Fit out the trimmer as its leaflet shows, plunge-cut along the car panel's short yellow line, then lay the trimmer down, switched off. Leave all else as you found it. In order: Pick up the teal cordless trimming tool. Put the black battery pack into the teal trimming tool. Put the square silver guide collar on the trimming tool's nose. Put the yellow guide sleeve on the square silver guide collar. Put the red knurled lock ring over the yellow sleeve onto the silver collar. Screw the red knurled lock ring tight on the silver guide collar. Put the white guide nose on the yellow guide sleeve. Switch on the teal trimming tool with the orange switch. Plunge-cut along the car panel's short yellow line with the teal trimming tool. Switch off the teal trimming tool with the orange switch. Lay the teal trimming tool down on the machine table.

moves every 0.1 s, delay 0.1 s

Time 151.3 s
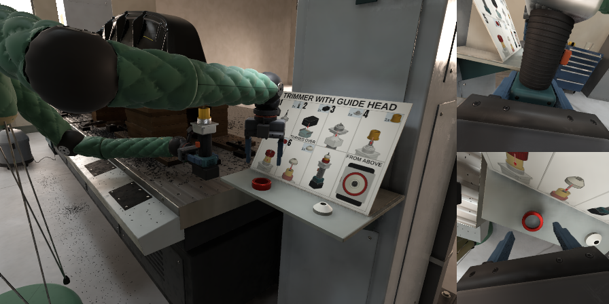C517 R523568453500600500596500473079e440496357 L480579496563500422422500437064e319581559

R498498500500500500500
R498498500
hold
R498504499
R497512499
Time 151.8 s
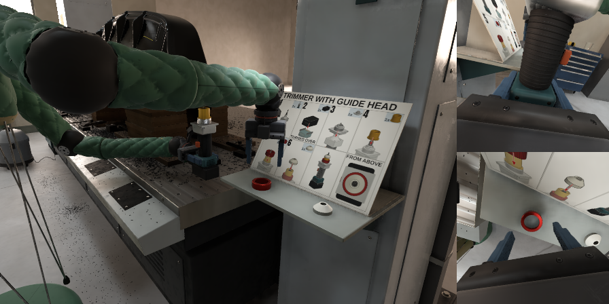C517 R524568453499600500596500474079e441497358 L480579496563500422422500437064e319581559

R496519499
R496523498
R497523499500499499500
R497521499
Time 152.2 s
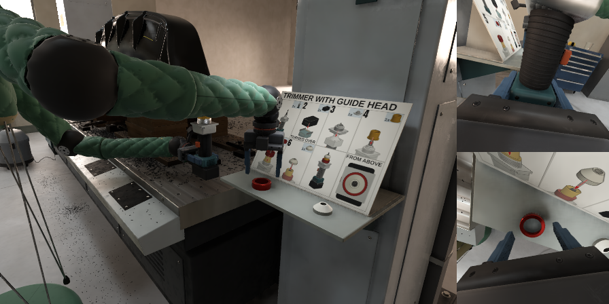C517 R523577452499600500596501474079e440499358 L480579496563500422422500437064e319581559

R498517500
R498512500
R498506500
hold
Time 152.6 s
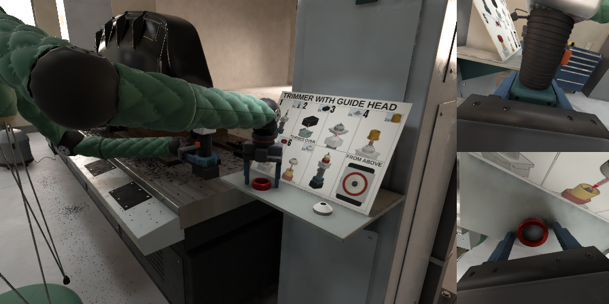C517 R522585452500600500597500474079e440503359 L480579496563500422422500437064e319581559

hold
R499497500500500500460
R499498500500500500460
R499498500500500500460
R499498499500500500460
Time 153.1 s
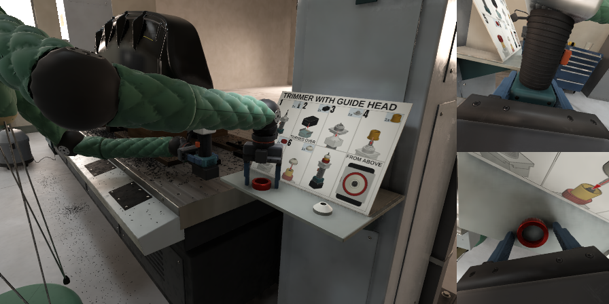C517 R522585452500600500597500475069e440503359 L480579496563500422422500437064e319581559

R498497500500500500490
R498497500500500499490
R498497500500500499490
hold
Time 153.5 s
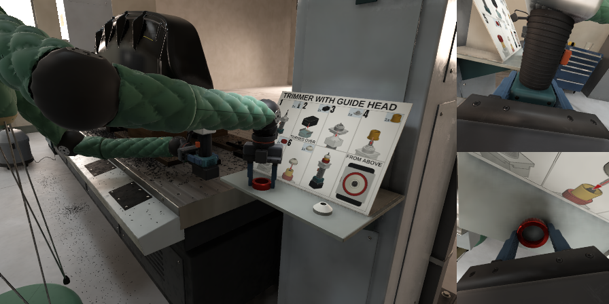C517 R522585452500600500597500475057e440503359 L480579496563500422422500437064e319581559

hold
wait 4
R500497499
hold
hold
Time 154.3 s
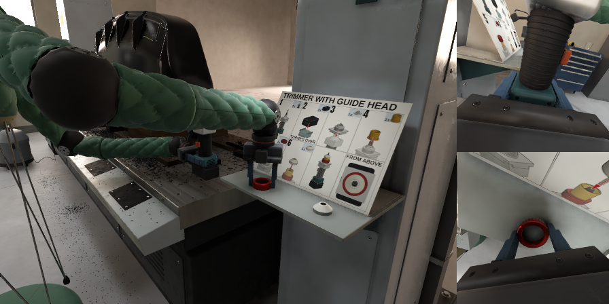C517 R523585452500600500597500475057e440503359 L480579496563500422422500437064e319581559

hold
R497490499
R496482498
R494473498500499500500
R491466500501497500500
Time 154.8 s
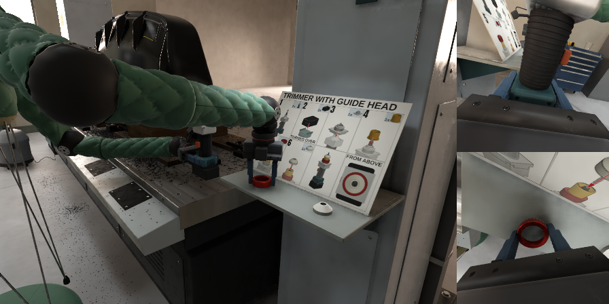C517 R522581452500600500597500475057e440499357 L480579496563500422422500437064e319581559

R489461503500493500500
R487460507500489500500
R485464513500485501500
R484469515500483501500
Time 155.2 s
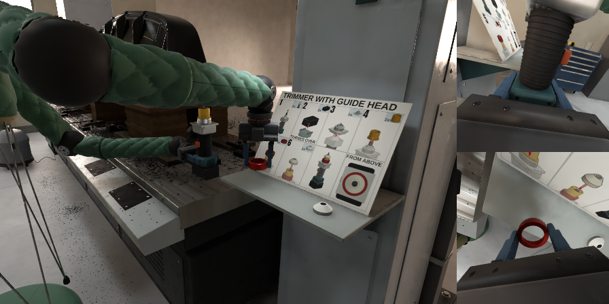C517 R518567453500600500599500484057e439493355 L480579496563500422422500437064e319581559

R484473517500482500500
R484472517500482500500
R484472517500482500500
R484473517500482500500
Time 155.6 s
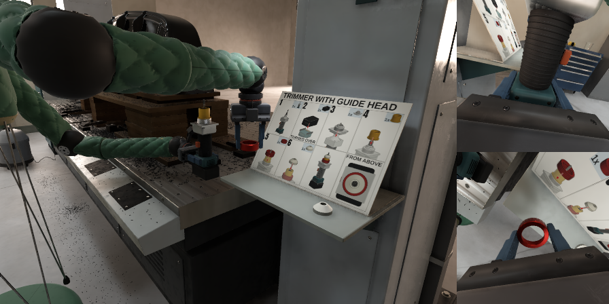C517 R512556460500600500599500511057e440491355 L480580496563500422422500437064e319581559

R484473517501482500500
R484473516500482501500
R485473516500482501500
R485472517500482500500
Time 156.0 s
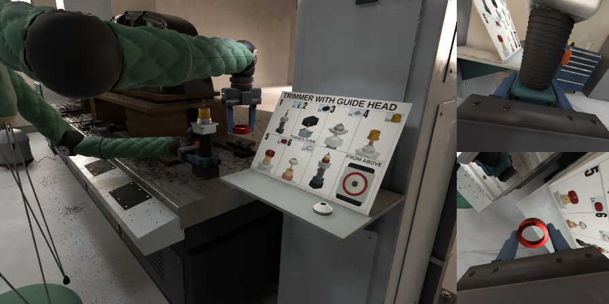C517 R506545467500600500593500537057e442492358 L480579496563500422422500437064e319581559

R484473517500482500500
R484473517500482500500
R484473517500482500500
R484472517500482500500
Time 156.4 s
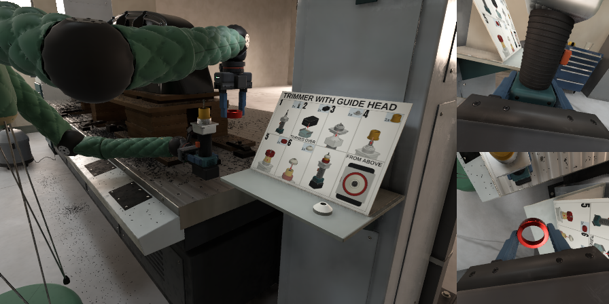C517 R500534475499600500579500561057e445494362 L480579496563500422422500437064e319581559

R484473517500482500500
R483473518500481500500
R480477520500482500500
R477481524500482500500e512502521
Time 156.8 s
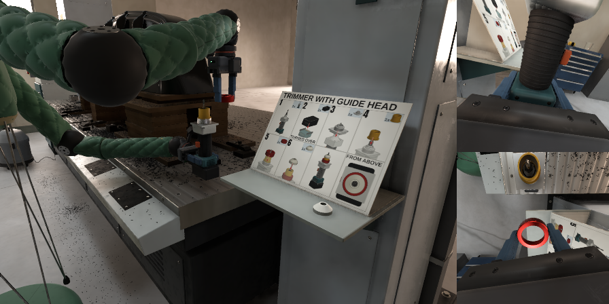C517 R493523482500600500560500580057e448496368 L480579496563500422422500437064e319581559

R472488529500482501500e513502524
R468494533501483501500e513501524
R469501531501486500500e511504524
R475504524500489500500
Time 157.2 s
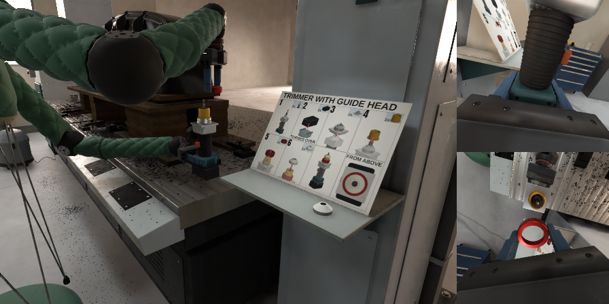C517 R483519494499600500537501593057e453496376 L480579496563500422422500437064e319581559

R484509514500494500500
R492515505
R497517501501499500500
R498517500
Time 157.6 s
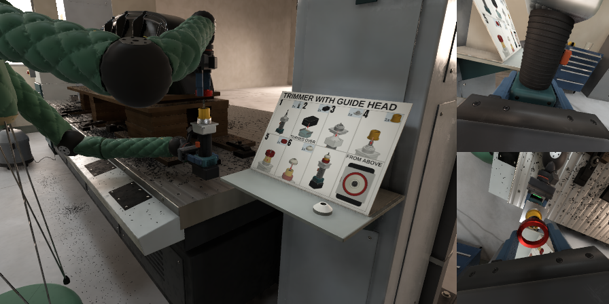C517 R476523501499600500527501596057e454498381 L480579496563500422422500437064e319581559

R498515500
R498511500
R498505500
R498501500
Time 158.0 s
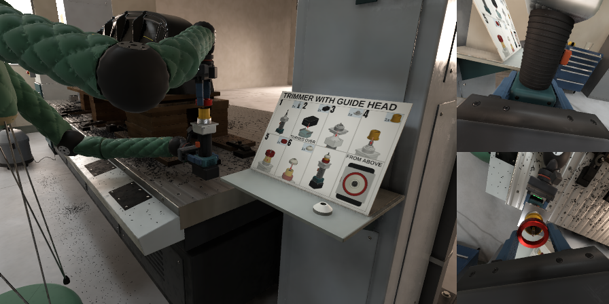C517 R476530501499600500526500597057e453500380 L480579496563500422422500437064e319581559

hold
hold
hold
R498499501499500499500
R498500502
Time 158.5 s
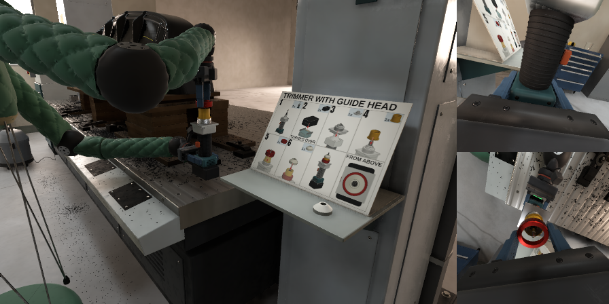C517 R476531501499600500526500597057e453500379 L480579496563500422422500437064e319581559

R498501502
R498502501500500499500
R498503500
R498503499
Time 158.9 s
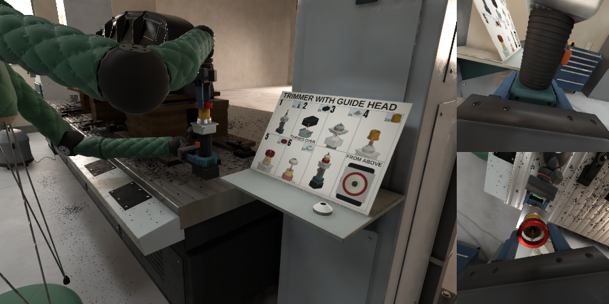C517 R476533502501600499526500597057e453501380 L480580496563500422422500437064e319581559

R498503500
R498503500
R499503500
R499503500
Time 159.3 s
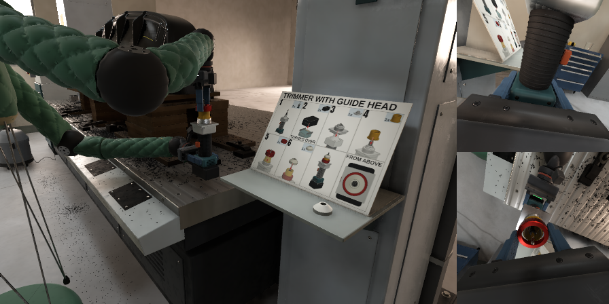C517 R476535501501600499526500597057e453501380 L480579496563500422422500437064e319581559

R498503500
R498503500
R498504500
R498504500
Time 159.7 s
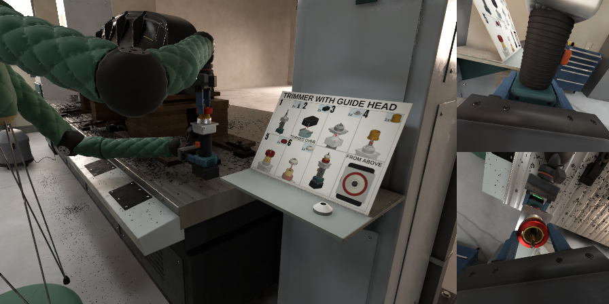C517 R476538501501600500526500597057e453502379 L480579496563500422422500437064e319581559

R498503500
R498503500
R498504500
R498504500
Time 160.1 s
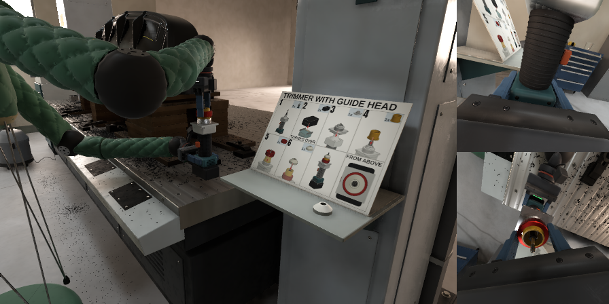C517 R476540501501600499526500597057e452503379 L480579496563500422422500437064e319581559

R498503500
R499502500
R499502500
R498501501
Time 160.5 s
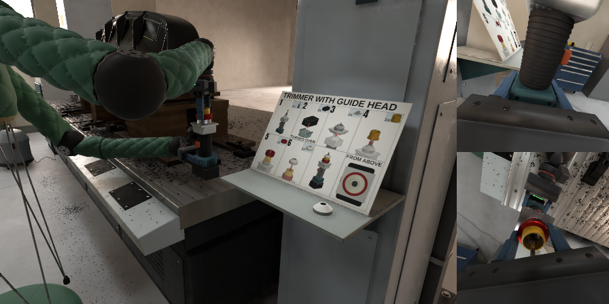C517 R476542501501600499526500597057e452503379 L480579496563500422422500437064e319581559

R498501501
R498500500
R498501499
R498501500
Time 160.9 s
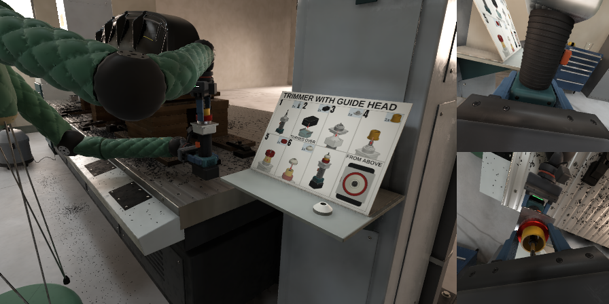C517 R476543501501600500526500597057e452504379 L480580496563500422422500437064e319581559

R498497500 L498496500
L498495500
hold
hold
R499498500
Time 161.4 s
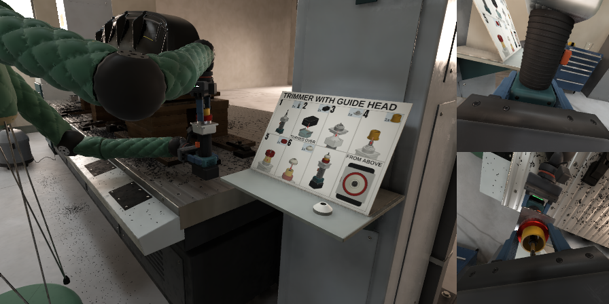C517 R476543501500600500526500597057e452504379 L480580496563500422422500437064e319581559

hold
R499498500500505500500
R498498500500524499500
R498498500500543499500
R498498500500551499500
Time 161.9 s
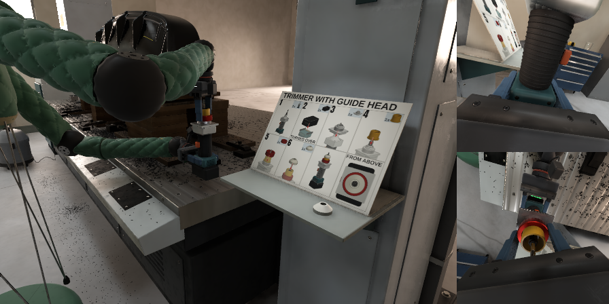C517 R476543501501600500548500588057e452504379 L480580496563500422422500437064e319581559

R499498500500552500500
R499498500500552499500
R498498500500553499500
R498498500500553499500
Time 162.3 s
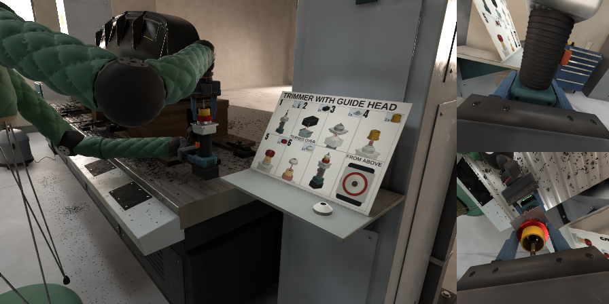C517 R476543501500600499598500519057e451507380 L480580496563500422422500437064e319581559

R498498500500552499500
R499498500500552499500
R499498500500552499500
R499499500500553498500
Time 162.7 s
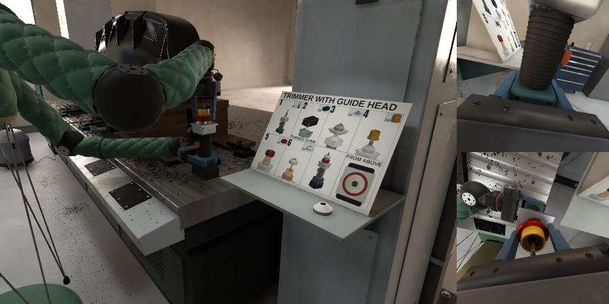C517 R476544501499600500589500454057e451509380 L480580496563500422422500437064e319581559

R498498500500553498500
R498499500500552498500
R499498500500552499500
R498498500500551499500
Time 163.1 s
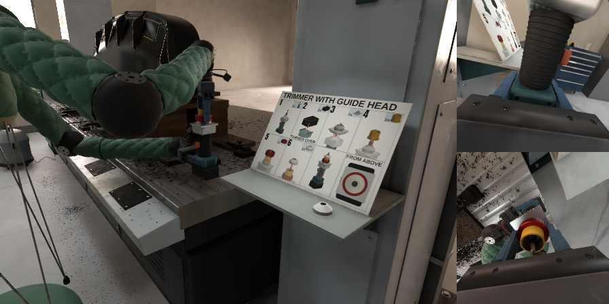C517 R476544501500600501529500404057e450512380 L480580496563499422422500437064e319581558

R498499500500551499500
R498499500500553500500
R499498500500552500500
R498499500500552500500
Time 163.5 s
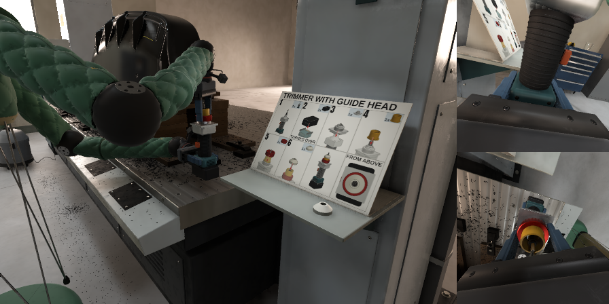C517 R476544501501600500454501411057e449516382 L480580496563500422422500437064e319581559

R498499500500552500500
R498499500500551499500e496518509
R498499500500547499500
R498499501500529500500
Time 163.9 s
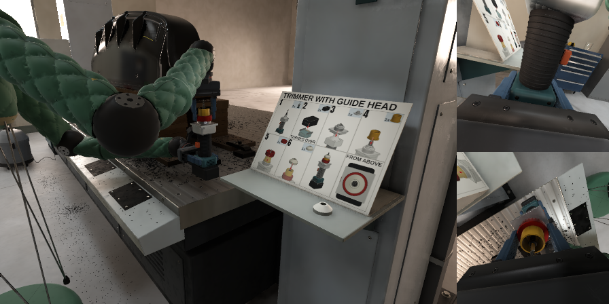C517 R476544501501600500405501469057e447522383 L480580497563499422422500437064e319581559

R499498500
hold
hold
R498499500500500500514
R498499501500500500510
